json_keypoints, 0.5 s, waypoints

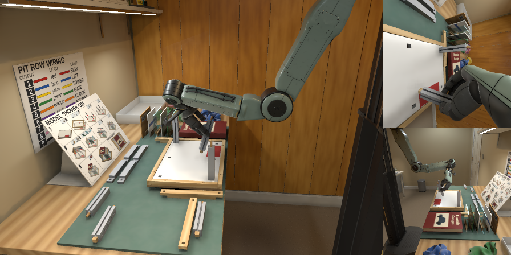R 490 -138 152, -65 -18 -74, 44 -88 -17, 18, tips 20 38 148, 31 75 150, 9 74 150, -13 52 68. Base. Camera 329 914 581, 19 -92 -36, -98 -19 -3
{"arm": {"points": [568.1, -116.3, 240.3, 481.5, -121.2, 155.2, 498.0, -154.7, 148.8], "thumb": [20.2, 37.7, 148.2], "index": [30.6, 75.3, 149.8], "middle": [8.9, 74.1, 149.5], "ring": [-13.4, 51.7, 67.5]}, "base": [0.0, 0.0, 0.000]}

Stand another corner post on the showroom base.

{"arm": {"points": [572.3, -207.6, 214.0, 469.9, -217.7, 151.2, 475.4, -239.9, 150.0], "thumb": [23.0, 64.2, 138.3], "index": [28.7, 61.2, 144.8], "middle": [7.8, 61.7, 144.2], "ring": [-13.3, 51.0, 67.2]}}
